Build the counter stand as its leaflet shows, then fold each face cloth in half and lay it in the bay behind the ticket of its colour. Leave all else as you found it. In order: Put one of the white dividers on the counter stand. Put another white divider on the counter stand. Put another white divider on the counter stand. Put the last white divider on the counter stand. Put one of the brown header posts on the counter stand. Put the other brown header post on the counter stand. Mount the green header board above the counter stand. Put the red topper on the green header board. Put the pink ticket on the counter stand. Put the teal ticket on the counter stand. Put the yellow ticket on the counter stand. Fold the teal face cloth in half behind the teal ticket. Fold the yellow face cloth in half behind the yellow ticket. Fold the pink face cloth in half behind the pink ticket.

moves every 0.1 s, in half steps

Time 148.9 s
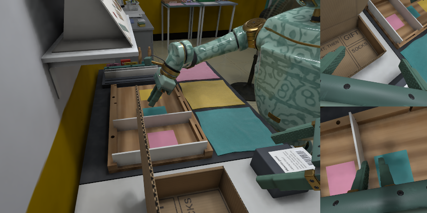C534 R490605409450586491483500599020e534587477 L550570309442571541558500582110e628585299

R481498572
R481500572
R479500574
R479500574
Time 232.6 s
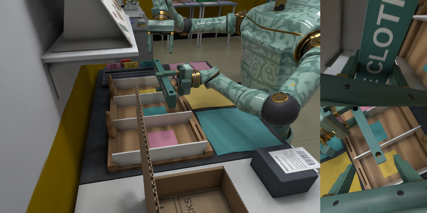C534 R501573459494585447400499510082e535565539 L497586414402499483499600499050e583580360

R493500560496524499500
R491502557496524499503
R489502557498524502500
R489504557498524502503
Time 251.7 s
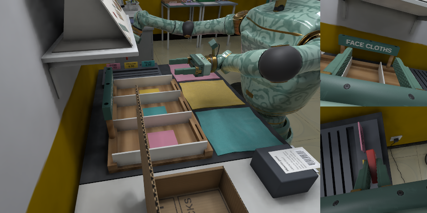C534 R451602541451586488475499597013e545574563 L512574422401500483483501599084e576548365

R534462489498476500500
R534460487500474500500
R535464485500472498500
R533466483498472498500
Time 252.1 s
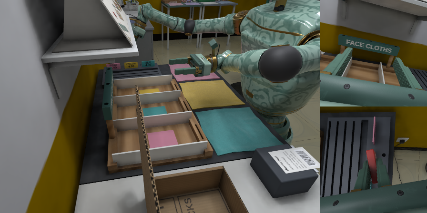C534 R458594537455587478456500590013e547573568 L512574422401500483483501599084e576548365

R534470479498474500500
R534474475500474500500
R535476473500474498500
R535476471500472498500
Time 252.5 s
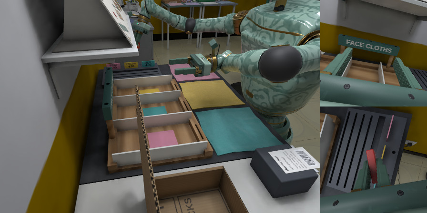C534 R465588532460587469439500579013e549572571 L512574422401500483483501599084e576548365

R537476467498472500500
R540476464498474500500
R541478460500474500500
R539480457500472498500
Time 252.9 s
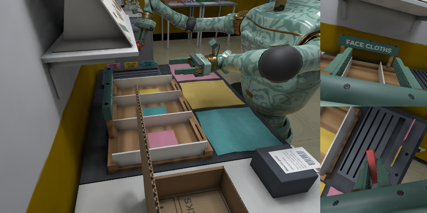C534 R474584524467586462424500565013e549571572 L512574422401500483483501599084e576548365

R537482455500472498500
R537484455500474500500
R538484453498474500500
R538484451498472500500
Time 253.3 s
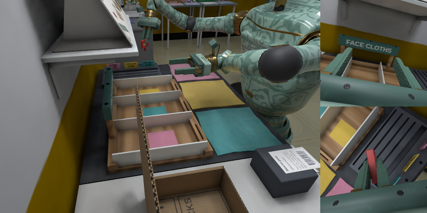C534 R482580513476586455412500548013e548570571 L512574422401500483483501599084e576548365

R536488449500472500500
R534490449500474498500
R530490448500478498500
R529490446500482500500
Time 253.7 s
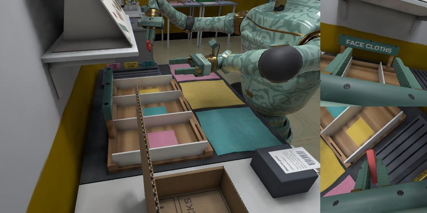C534 R489578502485587452405501531013e546568567 L512574422401500483483501599084e576548365

R527492443500484500500
R525492443500486500500
R523492441500488500500
R524492439500488500500
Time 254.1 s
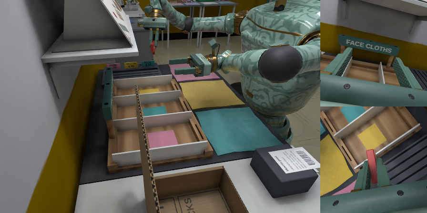C534 R494577488490587451402501521013e542567560 L512574422401500483483501599084e576548365

R522492437498488500500
R520494434498488500500
R521494432500486500500
R519494430500486500500
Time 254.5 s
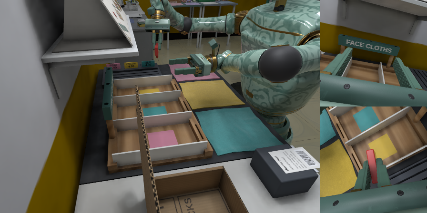C534 R498576473496587450401501510013e538566551 L512574422401500483483501598084e576548365

R517494428500488500500
R517494426500488500500e487498437
R516494424500488500500
R514494423500488500500
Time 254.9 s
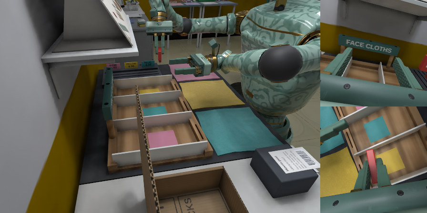C534 R501575456501587451400502501013e535565537 L512574422401500483483501598084e576548365

R514494421498488502500
R513496417498488502500
R511496415500488502500
R511496415500488500500
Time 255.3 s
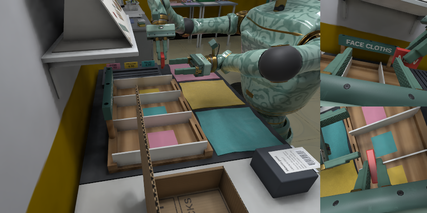C534 R504574438506587451400502491013e535562520 L512574422402500483483501598084e576548365

R509496418500490500500
R506496424498490502500
R505498440498492502500
R504498458500496502500
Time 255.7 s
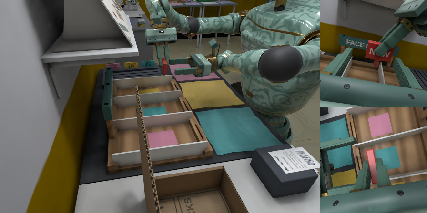C534 R505574423510587452401502483013e538557503 L512574422402500483483501598084e576548365

R501498478500498502500
hold
hold
hold
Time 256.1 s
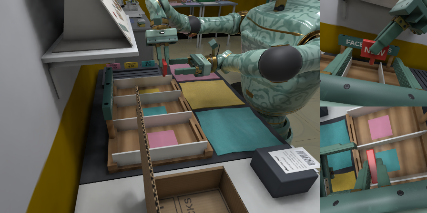C534 R505574421510587451401502483013e539556500 L512574422401500483483501599084e576548365

hold
L496498499
L488498498502500500497e500510500
L480498499
L474500496500500500500
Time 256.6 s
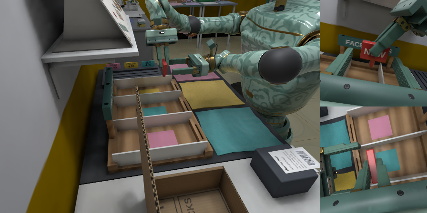C534 R505574421510587451401502483013e539556500 L509574422402500483483500598081e576549365

L470498495
L470498497500500500497
L470498497e497486510
L472498496
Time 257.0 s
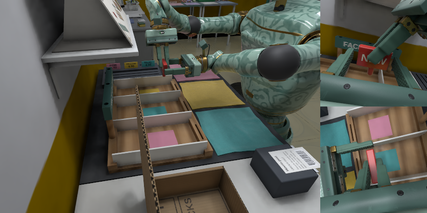C534 R505574421510587451401502483013e539556500 L502574421402500482482500598078e575547366

L480498497
L486498498
hold
hold
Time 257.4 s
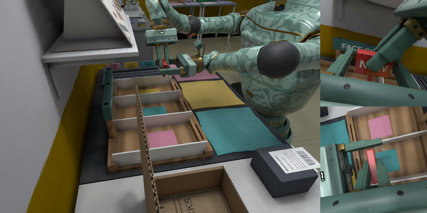C534 R505574421510587451401502483013e539556500 L498573420402500482482500598078e575546367

hold
L500500500500500500460
L500500500500500500460
L502500500500500500460
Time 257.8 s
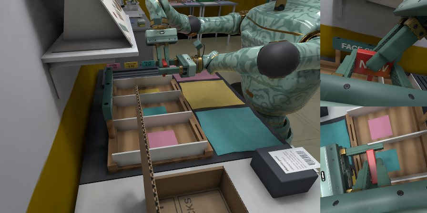C534 R505574421510587451401502483013e539556500 L498574420402500482482500598059e575546367

L502498500500500500490
L502498500500500502490
L502498500500500502490
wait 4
R502498500500500500520
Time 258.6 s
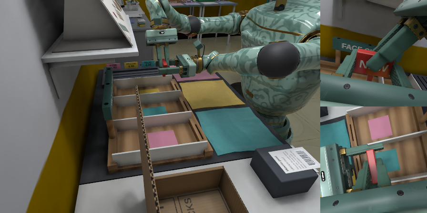C534 R505574421510587451401501483013e539556501 L498574420402500482482500598059e575546367

hold
hold
hold
hold
hold
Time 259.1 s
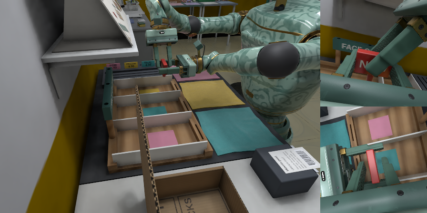C534 R505574421510587451401501483033e539556501 L499574420402499482482500598059e575547367

R499486506
R498472514500500500505
R500462524
R499458532500502500512
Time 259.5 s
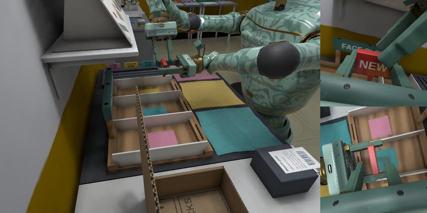C534 R504568425509587451401501483047e539553502 L499574420402499483483500598059e575547367

R500470542498506500500
R500486553498512500509
R500496563496516499500
R502498567496518499510
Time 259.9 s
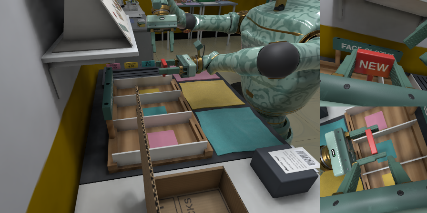C534 R504565437504586448400501493066e535555515 L498574420402499483483500598059e575547367

R500498569496520499500
R494498564496520501507
R485500556496522501500e500520555
R480502552496524499506
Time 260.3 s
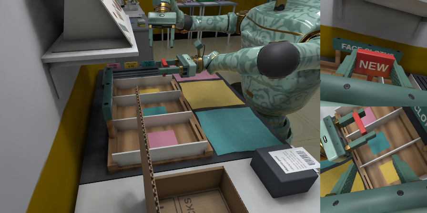C534 R502565450494584446401499510079e534559530 L499573420402499483483500598059e575546367

R478506549496524499500
R478506549496524501506
R478508549496524501500
R479510547496526501506
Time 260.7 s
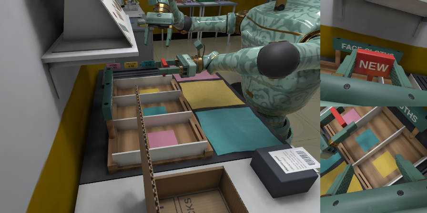C534 R497566461483582445404500529091e536563541 L499574420402499483483500598059e575547367

R479512545496526501500
R479514545496524501506
R481516542496524501500
R482516538496522501500
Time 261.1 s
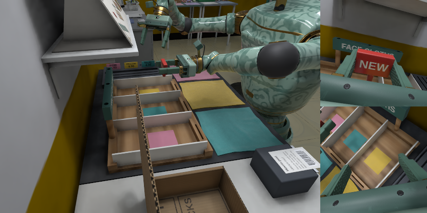C534 R492570471471580447412500547097e538567550 L499574420402499483483500598059e575547367

R486510528496516501500
R491508519498512500500
R497504510
R500500502500502500503
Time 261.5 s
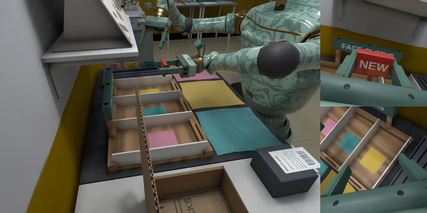C534 R490572475467579448416500554097e540568554 L499573420402499482482500598059e575547367

hold
R502500500
hold
hold
R502498500
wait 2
L492498499
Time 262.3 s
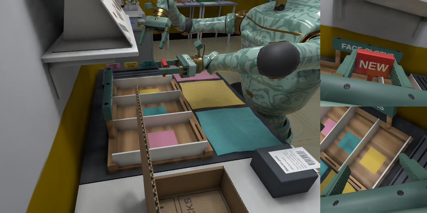C534 R490572475467579448416500554100e540568554 L498574420402499482482500598059e575547367

L480496497
L469494493e497486510
L459494492e497482510
L453492491e494488513
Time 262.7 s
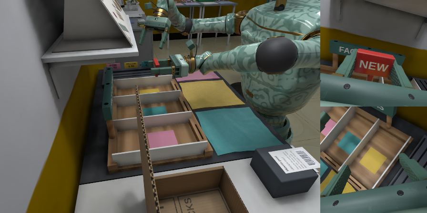C534 R490572475467579448416500554100e540568554 L490573418402499482482500598059e574544369

L451492490e494492513
L449494488e491494517
L447496488e491496517
L447496490498500502500e489502519
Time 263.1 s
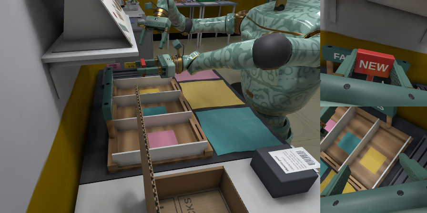C534 R490572475467579448416500554100e540568554 L478571416402499482482500598059e572543373

L449496490e489502521
L449500490e488502523
L449500490e488502524
L449500490e488506524
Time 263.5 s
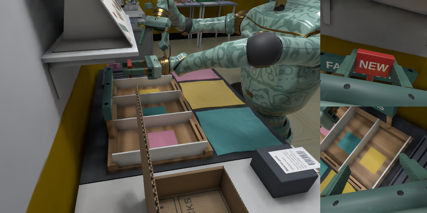C534 R490572475467579448416500554100e540568554 L466571414402498482482501598059e569544378

L447500490e488510526
L447502488e485514530
L449500490e487516530
L453502491e488522528
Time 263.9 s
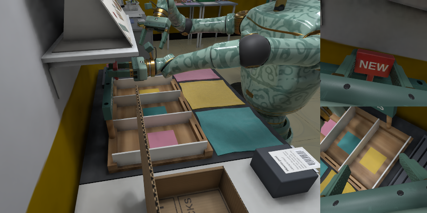C534 R490572475467579448416500554100e540568554 L454572411402498482482501598059e566547385

L457502491e488530526
L467502493
L477500494
L490500498
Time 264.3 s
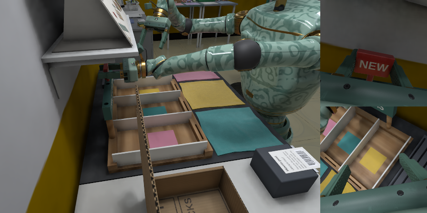C534 R490572475467579448416500554100e540568554 L447572410402498482482501598059e564552390

hold
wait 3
L502500500
L502502498
L502504498
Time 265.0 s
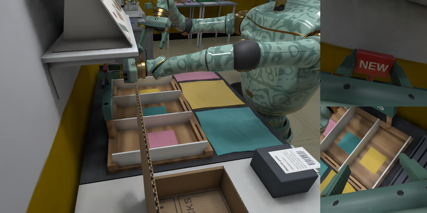C534 R490572475467579448416500554100e540568554 L447573410402498482482501598059e563553391

L502504500
L502502500
L500502500
L500502500
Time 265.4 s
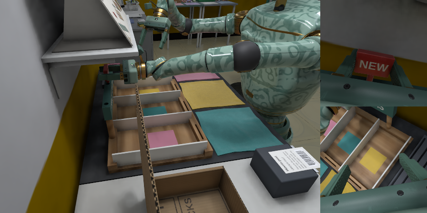C534 R490572475467579448416500554100e540568554 L447574410402498482482501598059e563553391

L502502500
L502502500
L502502500
L502502500
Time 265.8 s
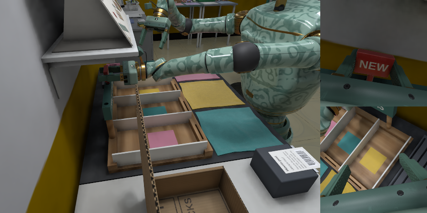C534 R490572475467579448416500554100e540568554 L447575410402498482482501598059e563554391

L502502500
L502502500
L502504500
L502504500
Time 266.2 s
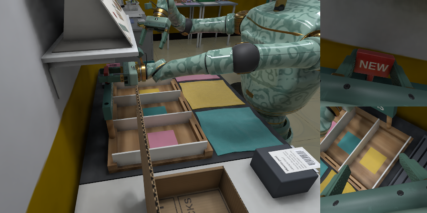C534 R490572475467579448416500554100e540568554 L447576410402498482482501598059e563555391

L502504500
L502506500
L502506502
L500504502
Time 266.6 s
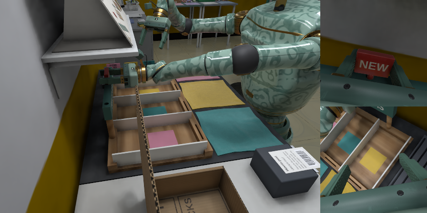C534 R490572475467579448416500554100e540568554 L447578410402498482482501598059e563556391

L502504500
L502504500
L502502500
L502502502
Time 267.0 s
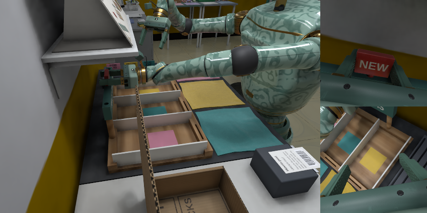C534 R490572475467579448416500554100e540568554 L447579410402498482482501598059e563557391

L502502500
L502502500
hold
L500500500
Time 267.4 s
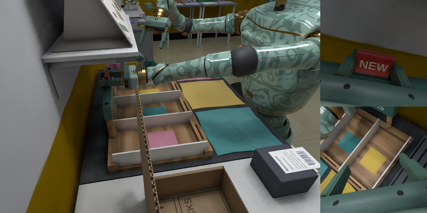C534 R490572475467579448416500554100e540568554 L447579410402498482482501598059e563557391

L500502500
L502502500
L502502500
L502502500
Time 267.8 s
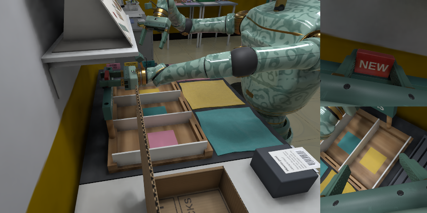C534 R490572475467579448416500554100e540568554 L447580410402498482482501598059e563558391

L502504502
L502506500
hold
L500508500
L500510502
L502512502
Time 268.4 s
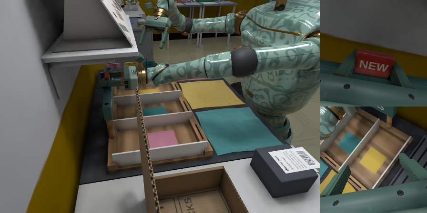C534 R490571475467579448416500554100e540569554 L447580410402498482482501598059e563558391

L500500500500500500500
hold
hold
hold
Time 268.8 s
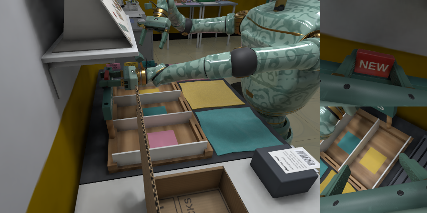C534 R490572475467579448416500554100e540569554 L447580409402498482482501598059e563558391

hold
hold
L502500500500500498524
L502500502
hold
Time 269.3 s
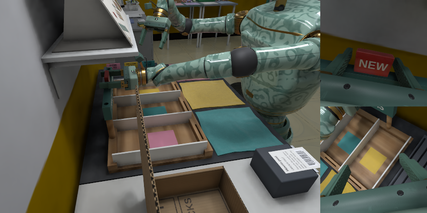C534 R490572475467579448416500554100e540569554 L447580410402499482482501598083e563558391

L502498500
hold
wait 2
R494504511500504500496 L508498501
R484510524500510500489 L518498503
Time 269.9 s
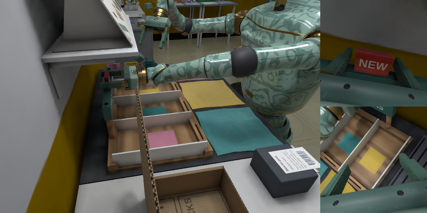C534 R489572475467579448416500555096e540569555 L447580410402499482482501598083e563558391

R474518538500516502500 L525498506
R464524549500520502491 L531498507
R457528556500522502500 L537496508
R455530558500524502492 L540496506500500502500e510488471
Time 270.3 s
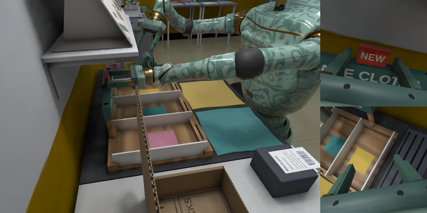C534 R481577486459578453425500566080e543572560 L454580411402499482482501598083e565556384

R453530557500524502500 L538498504e510490475
R451532555498526500491 L538498504e512492474
R451532555500526502500 L538498504
R451532555500524502492 L538496502502502498500
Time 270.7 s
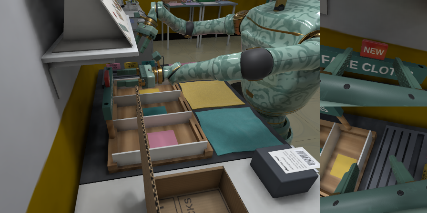C534 R470585498450578462439500579063e545575563 L463580412402498482482501598083e568554378

R451532553500524502500 L538496500
R450532551500526502492 L538494500501502496500
R450534551500526502500 L538492500501504494500e516480472
R450534551500526502491 L537490498501504496500e516478474
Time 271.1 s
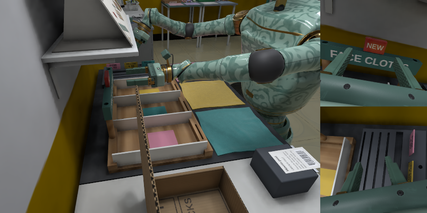C534 R459593510444577471455500589047e546577563 L471579412401502485485500599083e571552372

R448532549500526502500 L537490496501502496500
R448532547500524502492 L537488494501502494500
R448534547500520502500 L537484494501502496500
R449534545500518502492 L537484494501502496500
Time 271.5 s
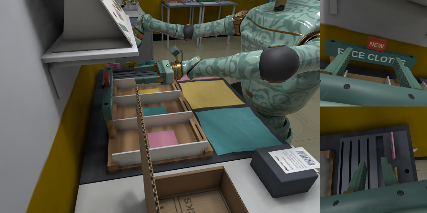C534 R447601521439577481471500596030e544579560 L480576411401505487487500599083e575549365

R448532538500516502500 L534486491501502496500e522480475
R450528533500514502497 L532484491501502496500e522480477
R462522524502510502500 L525488494501502496500e517486482
R475516516502508502500 L517492495e512490488
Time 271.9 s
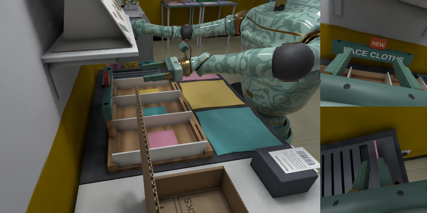C534 R437608529437577488481500598019e541577553 L486574410401508488488500599083e580545360

R487506508 L509494497
hold
L502498500
hold
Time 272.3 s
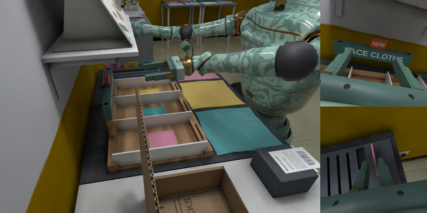C534 R435609530437577489483500599019e540577551 L487573409401508488488500599083e580544360

hold
L502502500500500498500
L503506494501498494500e503508494
L504510488500496490500e506518489
L506518485500496484500e508526485
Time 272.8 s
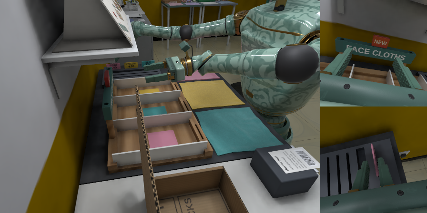C534 R435609530437577489483500599019e540577551 L488575408402513487487500599083e581546359

L509524481501496478500e511530483
L512530474500496472500e516538478
L517534470499498465500e520546475
L523534467502504464500e527550472
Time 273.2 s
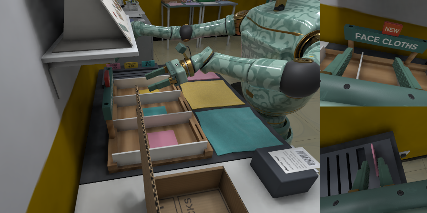C534 R435609530437577489483500599019e540577551 L490582403407534485485503599083e584555354

L529532466504510462500e533550471
L536530465504516462500e539550470
L540524464503522466500e545550469
L547514461507528471500e551548469
